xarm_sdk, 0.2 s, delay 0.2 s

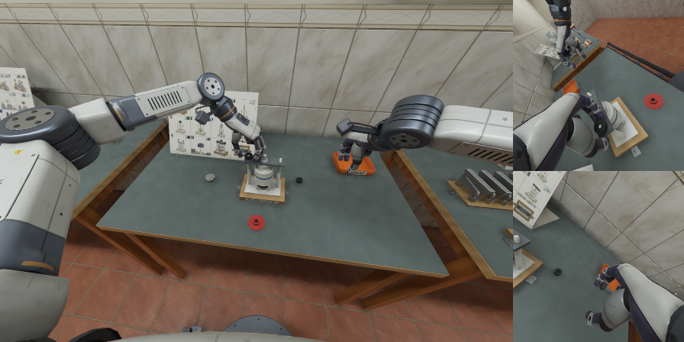R 527 -247 193, 0 0 -100, 100 -7 0, 49, tips 15 15 124, 24 79 125, 6 79 125, -10 40 66, -22 39 59. L 571 58 178, 0 0 -100, 12 99 0, 34, tips 15 -22 124, 24 -71 125, 6 -72 125, -10 -40 66, -22 -39 60. Base. Head 3 45. Camera 131 5 541, 71 4 -70, 6 -100 0
right.set_servo_cartesian([527.0, -247.0, 192.6, -179.9, 0.0, 85.7])
right.set_gripper_position(434)
right.move_thumb(15.1, 14.8, 124.2)
right.move_index(24.3, 78.7, 125.2)
right.move_middle(6.4, 78.8, 125.5)
right.move_ring(-10.1, 40.3, 66.1)
right.move_little(-21.7, 39.3, 59.3)
left.set_servo_cartesian([571.2, 58.5, 178.2, 179.8, 0.0, 172.8])
left.set_gripper_position(305)
left.move_thumb(14.9, -22.0, 124.3)
left.move_index(23.9, -71.4, 125.2)
left.move_middle(6.3, -71.6, 125.2)
left.move_ring(-9.7, -40.5, 66.3)
left.move_little(-21.5, -39.1, 59.8)
base.move(0.0, 0.0, 0.0)
head.move(3.2, 44.8)

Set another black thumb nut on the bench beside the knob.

right.set_servo_cartesian([527.3, -247.6, 192.7, -179.9, -0.1, 85.8])
right.set_gripper_position(435)
right.move_thumb(14.9, 14.3, 124.2)
right.move_index(24.3, 78.9, 125.2)
right.move_middle(6.4, 79.6, 125.4)
right.move_ring(-10.1, 40.4, 65.7)
right.move_little(-21.0, 39.4, 58.8)
left.set_servo_cartesian([572.2, 57.1, 178.1, 179.8, -0.1, 120.7])
left.set_gripper_position(271)
left.move_thumb(14.9, -25.0, 124.3)
left.move_index(23.9, -68.4, 125.2)
left.move_middle(6.3, -68.6, 125.2)
left.move_little(-21.4, -39.1, 60.0)
head.move(3.1, 44.7)
